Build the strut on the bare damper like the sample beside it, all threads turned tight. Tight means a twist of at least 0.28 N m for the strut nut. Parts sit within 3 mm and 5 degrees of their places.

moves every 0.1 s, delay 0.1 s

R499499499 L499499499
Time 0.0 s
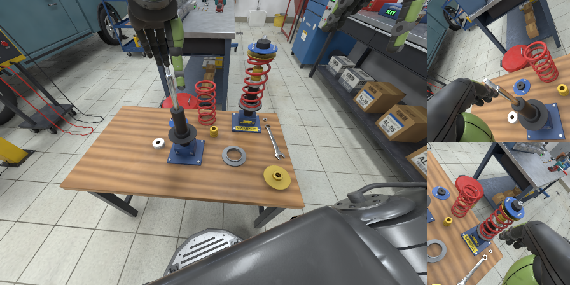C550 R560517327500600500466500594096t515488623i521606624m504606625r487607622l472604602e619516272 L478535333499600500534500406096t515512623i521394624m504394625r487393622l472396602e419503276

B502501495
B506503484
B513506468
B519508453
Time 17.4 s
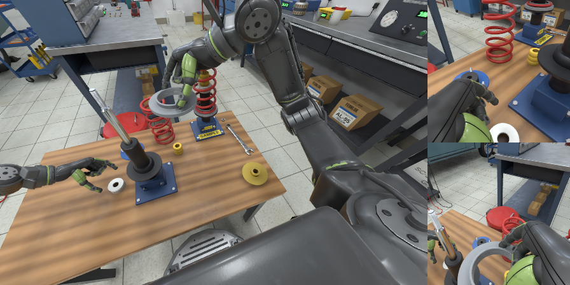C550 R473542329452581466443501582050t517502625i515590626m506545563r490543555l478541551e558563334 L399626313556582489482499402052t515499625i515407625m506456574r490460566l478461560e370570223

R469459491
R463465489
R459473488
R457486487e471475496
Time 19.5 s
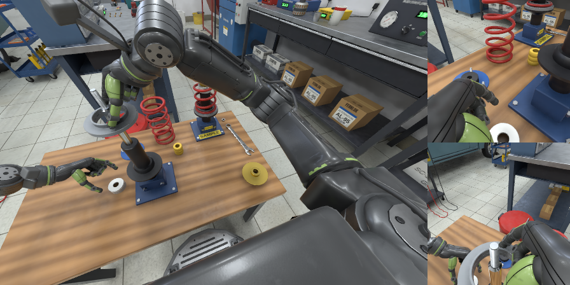C550 R440556320451581466444500583050t517502625i515590626m506545563r490543555l478541551e539560334 L400627313556582489482499402052t515499625i515407625m506456574r490460566l478461560e370570223

R501551499e513530495
R501551499
R502551499
R502550500
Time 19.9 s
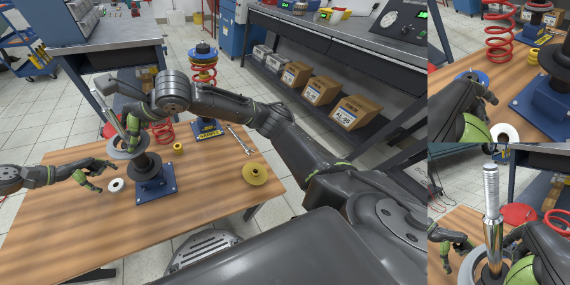C550 R439578320451581466444500583050t517502625i515590626m506545563r490543555l478541551e545574332 L400627313556582489482499402052t515499625i515407625m506456574r490460566l478461560e370570223

R501544500
R501537499t500519500
R501527499
R501518500
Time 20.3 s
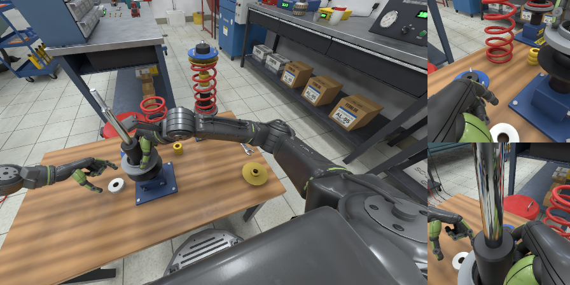C550 R440598320451581466444501583050t517502625i515590626m506545563r490543555l478541551e549586327 L400626313556582489482499402052t515499625i515407625m506456574r490460566l478461560e370570223

R501513500
R501510499
R501505499e501499501
Re500497502
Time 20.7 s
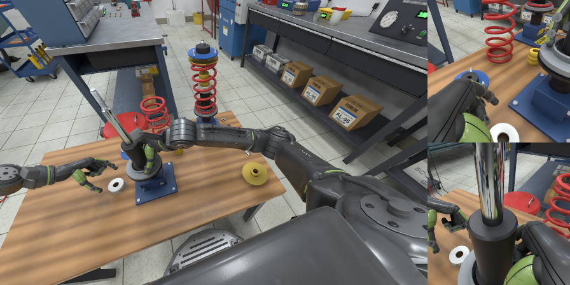C550 R440605320451581466444501583050t516502625i515590626m506545563r490543555l478541551e550590325 L400626313556582489482499402052t515499625i515407625m506456574r490460566l478461560e370570223

hold
hold
Rt500509500i500491500 L501509499
R501500500t501500500i499500500 L501520499
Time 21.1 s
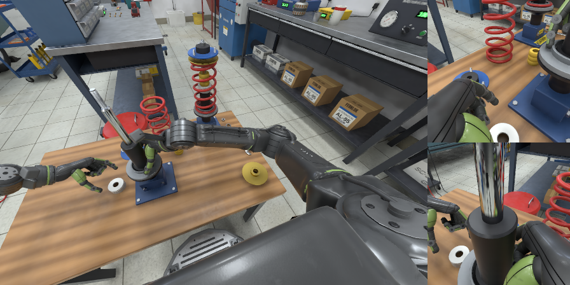C550 R439605320451581466444500583050t516502625i515590626m506545563r490543555l478541551e550589326 L400626313556582489482499402052t515499625i515407625m506456574r490460566l478461560e370570223

Rt500498500i500502500 L502527499
R502498501t500496500i500504500 L502528500
R506492504t499494500i500506500m500499503r500499502l500499501 L501524499500500501500
R512485510t499496500i500507500m500499507r500496504l501497503 L501517499
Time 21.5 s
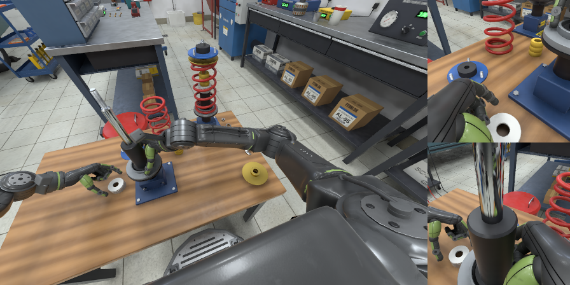C550 R440605320451581466444500583054t516500625i515593626m506545563r490543555l478541551e551589326 L400637313556582489482499402052t515499625i515407625m506456574r490460566l478461560e371574224

R519484518i500503500m500498507r500499505l501498505 L501507500
R524488527499501500500m500499507r500499503
R526498536500504500500r500501505
R525509543500507500500m500501503l500500502
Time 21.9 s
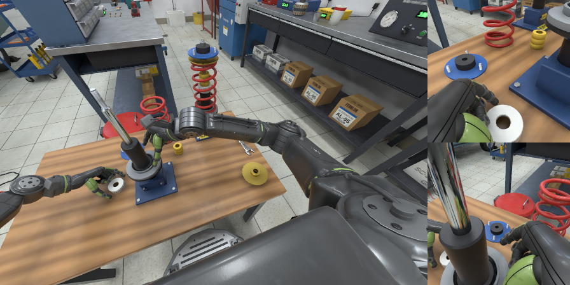C550 R447600328451581466444501583060t515496625i515598626m506543571r490541560l479539555e558585327 L400642313556582489482499402052t515499625i515407625m506456574r490460566l478461560e372577225

R522520541500511499500
R518526539501514499500r500500502l500500502
R512533535501513499500m500500501
R508535532501511500500r500499501l500500502e501511494
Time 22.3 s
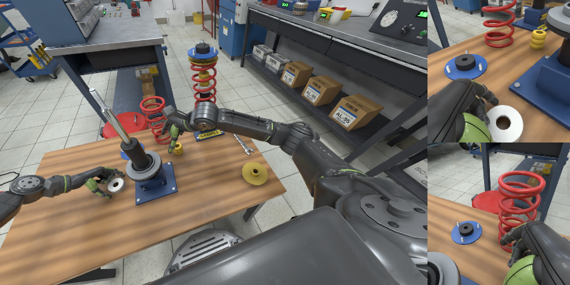C550 R456610348447581476460501592060t515496625i515598626m506544574r490541565l479539558e566588324 L400642313556582489482499402052t515499625i515407625m506456574r490460566l478461560e372577225

R506528525501506500500r500499501e500507496
R506518519
R503509510
hold
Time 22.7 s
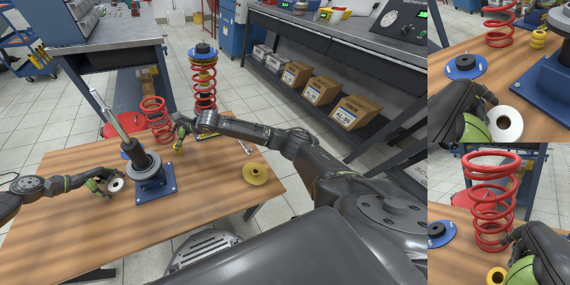C550 R458620358446582480467501594060t515496625i515598626m506544574r490540566l478539559e567590323 L400642313556582489482499402052t515499625i515407625m506456574r490460566l478461560e372577225

R501499499
hold
Lt500495500i500507500
Lt500489500i500513500
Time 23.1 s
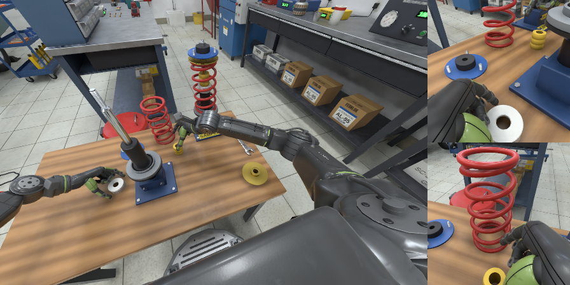C550 R459621359446582480467500594060t515496625i515598626m506544574r490540566l478539559e567590323 L400642313556582489482499402051t515499625i515408625m506456574r490460566l478461560e372577225

Lt500489500i500512500
Lt500490500i500505500
Lt500502500
Lt500497500i500507500m500500499r500500499
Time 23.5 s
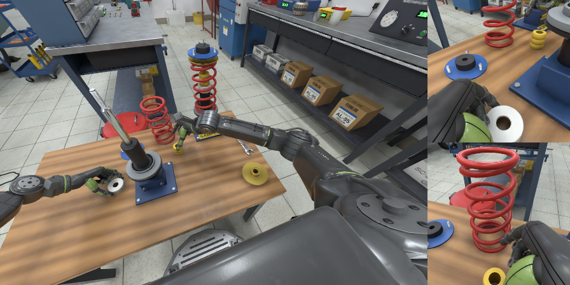C550 R459621359446582480467500594060t515496625i515598626m506544574r490540566l478539559e567590323 L400642313556582489482499402036t515488625i515418625m506456574r490460566l478461560e372577225

Lt501490499i501514499m500500497r500500497l501500497
Lt501483498i502517498
L501497499t501483498m500500497r500500497
L501489499t501481498i502518497m500500497r500500497l501499497
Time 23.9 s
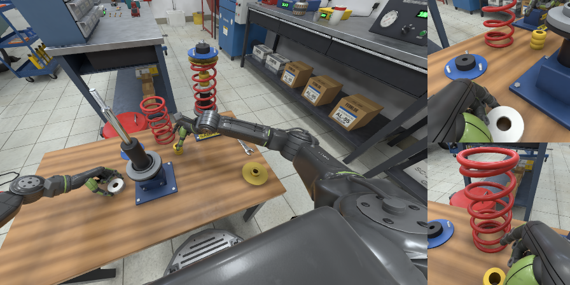C550 R459621359446582480467500594060t515496625i515598626m506544574r490540566l478539559e567590323 L400642313556582489482499402035t515488625i516421626m506456572r490460563l479461557e372577225

L501480500m500500497r500500497
L501470500i501518497m500500497r500500497l500500498
R501499500 L501462499m500500497r500500497l500500498
L501454499e494479495
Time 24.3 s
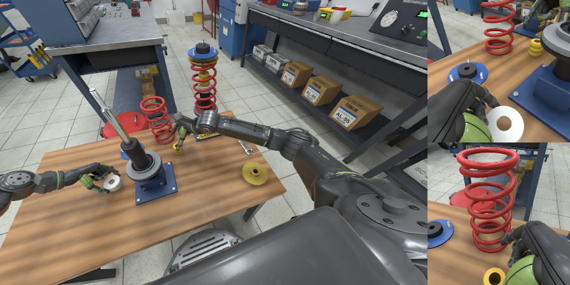C550 R459621359446582480467500594060t515496625i515598626m506544574r490540566l478539559e567590323 L400630313556582489482499402034t515488625i516421626m506456567r490460560l479460554e370572222

L502450500m500500497r500499498l500499498
L503447500
L503446500
L504446499m500499498r500499499l500499499
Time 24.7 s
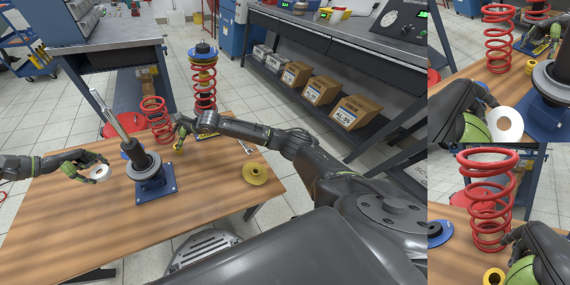C550 R459621359446582480467500594060t515496625i515598626m506544574r490540566l478539559e566590323 L400611313556582489482499402034t515488625i516421626m506456565r490460558l479459552e369565221

L505446500
L505446500
L506446500500501500500r499499499
L507447500e499485509
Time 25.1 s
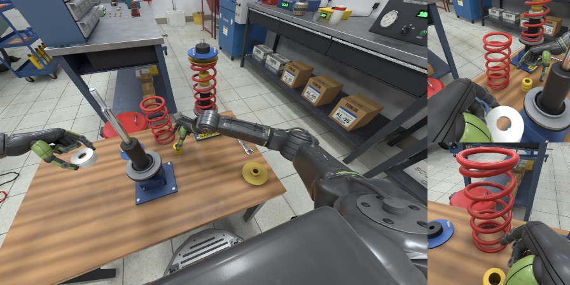C550 R459621359446582480467500594060t515496625i515598626m506544574r490540566l478539559e566590323 L402588313556582489483499402035t515488625i516421626m506455563r490459557l478459551e368559220

L507447501
L508447501i501518497r500498499
L509447501
L512448501
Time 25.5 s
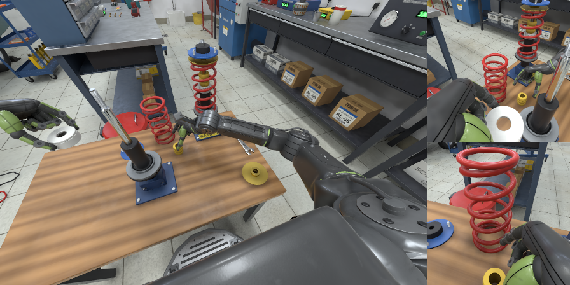C550 R459621359446582480467500594060t515496625i515598626m506544574r490540566l478539559e566590323 L405565314556582489482499402035t515488625i515421625m506455563r490457556l478459551e368553225

L516448502
L521450503
L525453504e506478523
L532458505
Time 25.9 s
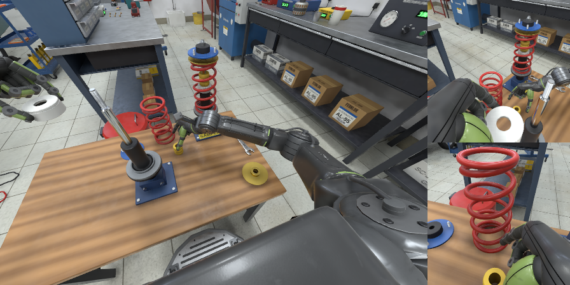C550 R459621359446582480467500594060t515496625i515598626m506544574r490540566l478539559e566590323 L413541316556582489482499402035t515488625i515421625m506455563r490457556l478459551e370544236

L538464505
L543475506
L544486507
L536496505
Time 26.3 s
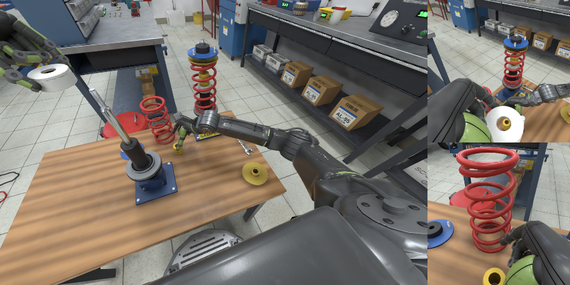C550 R459621359446582480467500594060t515496625i515598626m506544574r490540566l478539559e566590323 L428530318556582489482499402035t515488625i515421625m506455563r490457556l478459551e373538244

L526502503
L513503501
hold
hold
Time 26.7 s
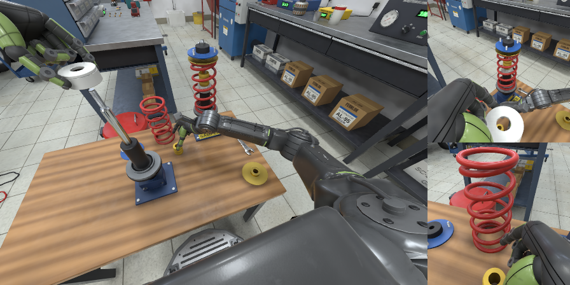C550 R458621359446582480467500594060t515496625i515598626m506544574r490540566l478539559e566590323 L437531320556582489482499402035t515488625i515421625m506455563r490457556l478459551e375537249

hold
L501507500500500499500
L501516500
L500523500500500499500
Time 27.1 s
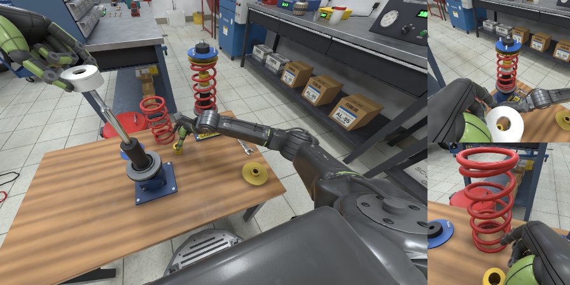C550 R458621359446582480467500594060t515496625i515598626m506544574r490540566l478539559e566590323 L437533320556582489482499402035t515488625i515421625m506455563r490457556l478459551e374538248

L500526499e495511491
L500527499e495511490
L501527499e496512492
L501528499e496512491
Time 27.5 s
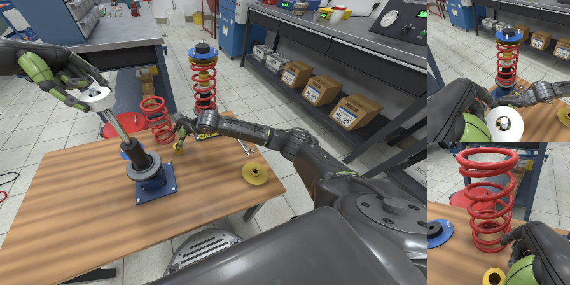C550 R459621359446582480467500594060t515496625i515598626m506544574r490540566l478539559e566590323 L437546320557581489482499402035t515488625i515421625m506455563r490457556l478459551e372545244

L501530499
L501534499
L501538499
L500541499
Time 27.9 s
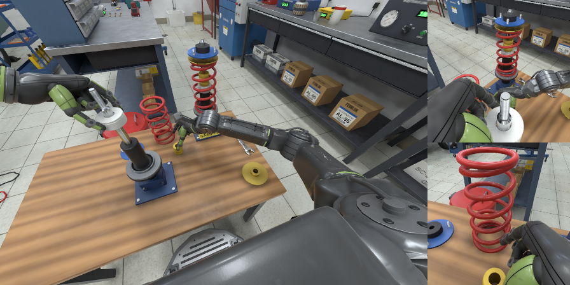C550 R459621359446582480467500594060t515496625i515598626m506544574r490540566l478539559e566590323 L437559320557581489482499402035t515488625i515421625m506455563r490457556l478459551e371549241

L501542499
L501536499
L501529499
L501521499
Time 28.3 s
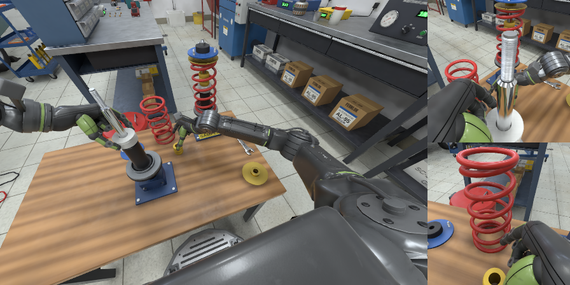C550 R459621359446582480467500594060t515496625i515598626m506544574r490540566l478539559e566590323 L437578320557581489482499402035t515488625i515421625m506455563r490457556l478459551e370557236

L501514500
L500506500
hold
L501500499
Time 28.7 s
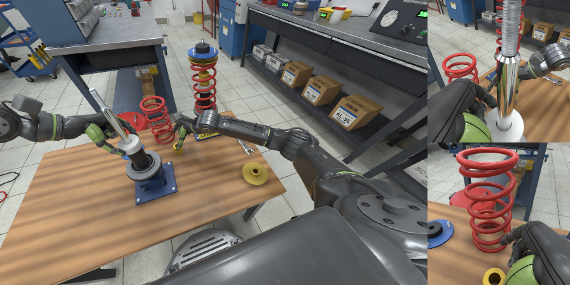C550 R459621359446582480467500594060t515496625i515598626m506544574r490540566l478539559e566590323 L437582320557581489482499402035t515488625i515421625m506455563r490457556l478459551e370559236

hold
R500500499t500505500i500495500 Lt500486498i501514498
R500504499t500511500i500489500 Lt500495500i500505500
R501510500t500511500i500489500 Lt500501500i500499500
R501513500t499500500i500501500 Lt500503500i500497500
R501513500t500505500i500495500m500500499r500500499l501500499 L500498500t500505500i500495500
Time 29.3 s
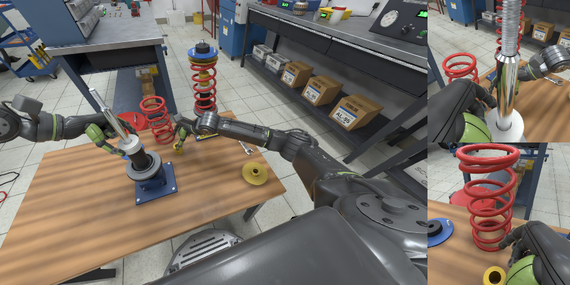C550 R458623359446582480467500594046t515505625i515588626m506544574r490540566l478539559e566591322 L437582320557582489482499402037t516490625i515420626m506455563r490457556l478459551e370559236

R501513499t500503500i500497500m501500500r499500500l501500500 L495491501t499511500i500487500m500501505r500502504l500501502
R501514499t500502500i500497500m501500500 L489484504t499507500i500490500m500502507r500501503l501502505
R501513500m500500501r500500501 L484479511t500503500m500502508r500502507l500501504e501491507
R500511500t500505500i500494500m499500499r500500499 L481479519m500500506r500501504
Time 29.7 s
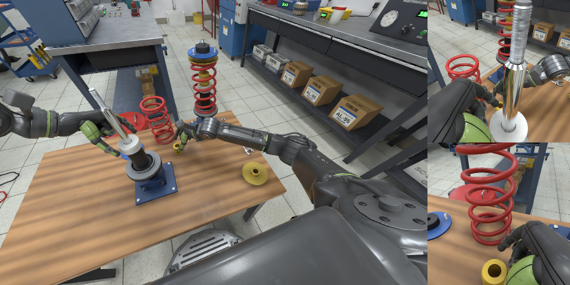C550 R459630359446582480467500594042t515508625i515585626m507544574r490540566l479539559e566594321 L434579321557582489482499402051t515499625i515409626m506457567r490458559l478460553e370558236

R500508500t500502500i500499500m499500500r501500500 L480484530503500501500i500501500m500499504r500500504l500500502
R501507499t500504500i500496500m500500499 L482491540506500501500r500500502
R501503499t500499500i500502500m500500501r500500501 L490498546510499502500r500500502
L498504548512499502500m500500501r500500502l500500502
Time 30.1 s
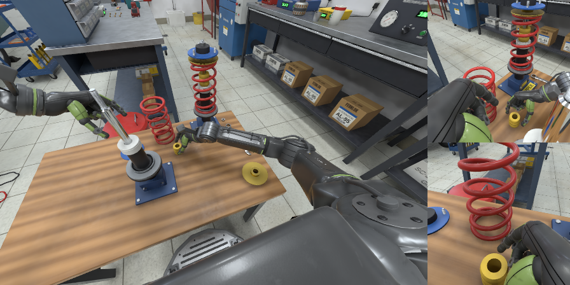C550 R459635359446582480467500594038t515510625i515582626m506544574r491540566l479539559e566596319 L425573336556583494482505402050t515498625i515409626m506456573r490459564l478460557e373557248

L507509548513499503500r500500502e514507529
L513512547513499503500r500501501e516508529
L516513545510499502500r500501501l501500501e519509530
L515514541506499501500
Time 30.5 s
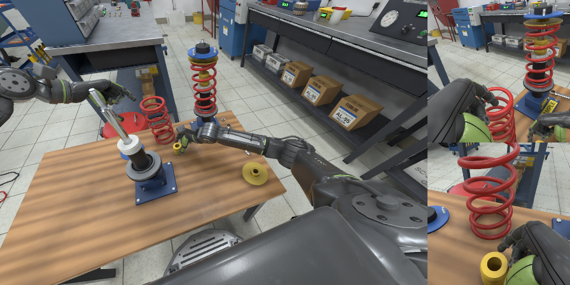C550 R459635359446582480467500594040t515509625i515584626m506544575r490540566l479539559e566596319 L427576355553584507482520404050t515498625i515409626m506457574r490459566l478460559e378559257

L512511533503499500500
L508506524l500501501
L504502512
hold
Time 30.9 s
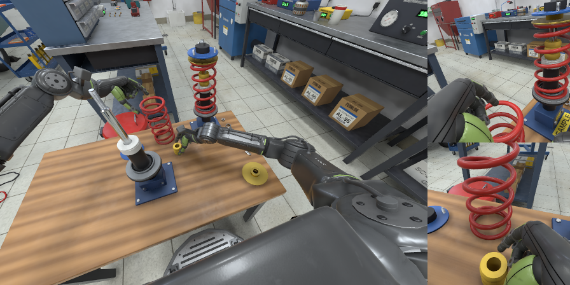C550 R459635359446582480467500594040t515509625i515584626m506544575r490540566l479539559e565596319 L431581370553584512482524405050t515498625i515409626m506456574r490460566l479461559e387562269

hold
hold
Rt500504500i500496500
Rt500510500i500490500
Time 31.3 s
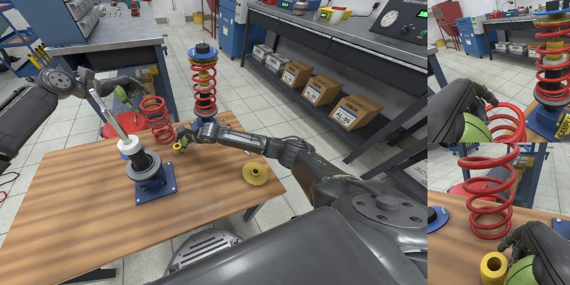C550 R459635359446582481467500594040t515509625i515584626m506544575r490540566l479539559e566596319 L432582371553584512483525405050t515498625i515409626m506456574r490460566l478461560e387562269

Rt500510500i500490500
Rt500510499i500493499
Rt500503499i500493499
Rt500499500i500498500
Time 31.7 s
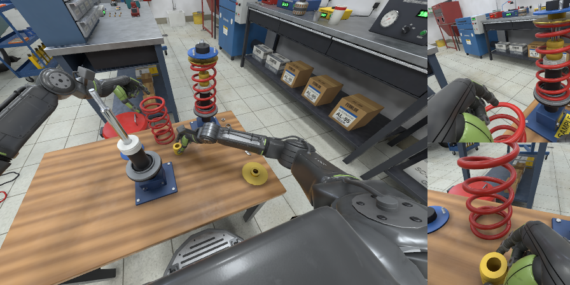C550 R459635359446582480467500594025t515519625i515574626m506544575r490540566l479539559e566596319 L432582371553584512483525405050t515498625i515409626m506456574r490460566l478461560e387562269

Rt501504499i501492499m500500499r500500499
Rt501513498i501487498m500500497r500500497l500500498
R500497499t501518496i502483496
R500489499m500500497r500500497l501500497
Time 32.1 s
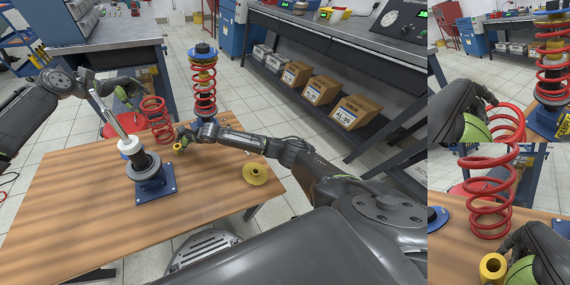C550 R459635359446582480467500594023t515519624i515572625m506544573r490540565l479539559e566596319 L432582371553584512483525405050t515498625i515409626m506456574r490460566l478461560e387562269

R500479499t501519496i502482496m500500497r500500497
R501469499t501518496m500500497r500500497l501501497e502486509
R501462498m500500497r500500497e502483510
R501456497m500500497r500500497l500500498e501481511
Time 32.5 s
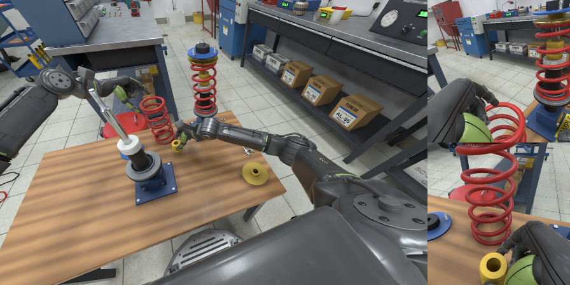C550 R458627358445582481467500594022t515520624i515571626m506544569r490540561l479539556e566592321 L432582371553584512483525405050t515498625i515409626m506456574r490460566l478461560e387562269

R500450495m500500497l500500498
R500447493500499500500m500500497r500501497l500500498
R500446493500497500500
R500447493500496500500m500501498l500501499
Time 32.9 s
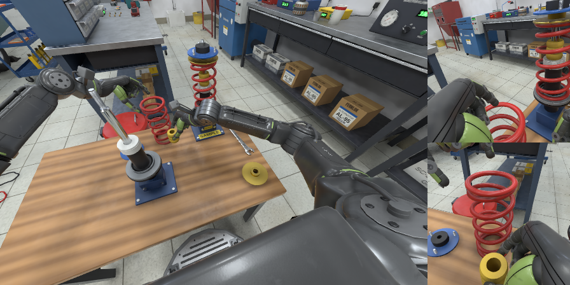C550 R458606357446582480466500594022t515520624i515571626m506544566r491540558l479540553e566584326 L432581371553584512483525405050t515498625i515409626m506456574r490460566l478461560e387562269

R499447493500496500500
R498447493499495500500m500501498r499501499l500501499e493471511
R498447494500495500500
R497446495500495500500
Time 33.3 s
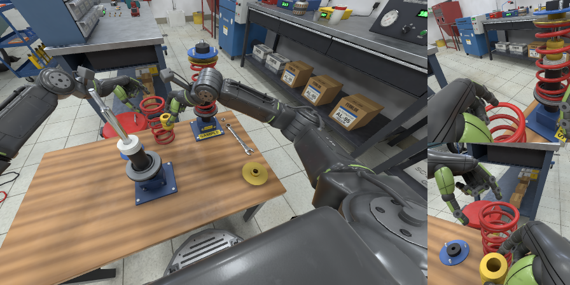C550 R458583353447582477460501592023t515520624i515571626m506545563r490541557l479541552e564573330 L432581371553584512483525405050t515498625i515409626m506456574r490460566l478461560e387562269

R496446495500494500500r500502499l500501500
R494447493500494500500
R493449490500494500500
R492449486500495500500
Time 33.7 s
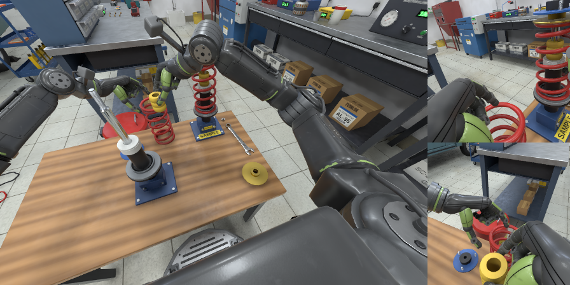C550 R456561351449582472453501588023t515520624i515571626m506545562r490543556l478542551e558561334 L432581371553584512483525405050t515498625i515409626m506456574r490460566l478461560e387562269

R490450483500496500500
R488452479500496500500e480467500
R487455475500496500500
R486458471500497500500
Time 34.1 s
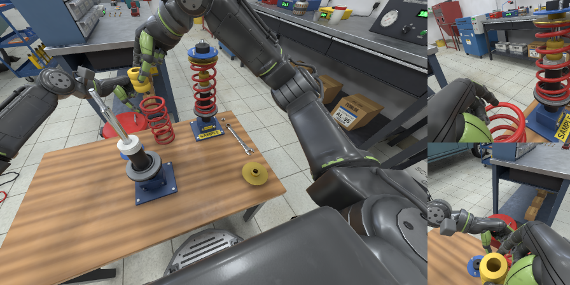C550 R452540344452582469447501585023t515520624i515571626m506545562r490543556l478542551e549547335 L432581371553584512483525405050t515498625i515409626m506456574r490460566l478461560e387562269

R484463467500498501500
R482472463500498501500
R482483461
R486494467
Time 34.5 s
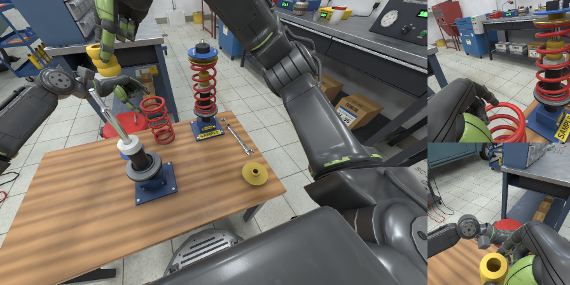C550 R445524330453581467443501582023t515520624i515571626m506545562r490543556l478542551e540535333 L432581371553584512483525405050t515498625i515409626m506456574r490460566l478461560e387562269

R491501477
R496503489
hold
hold
